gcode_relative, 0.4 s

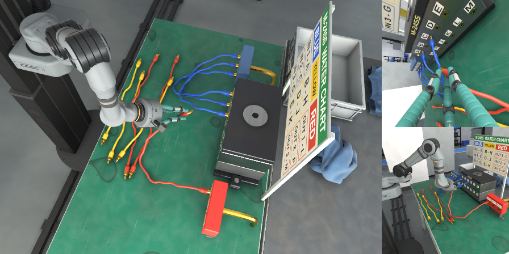R 604 -92 149, 63 52 -58, 32 -85 -42, 21. Base. Camera 717 -647 1081, -6 48 -88, 97 23 6

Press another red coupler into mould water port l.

G91 G1 X29.1 Y-23.7 Z8.1 A-0.1 B0.3 C-16.2 S9.8
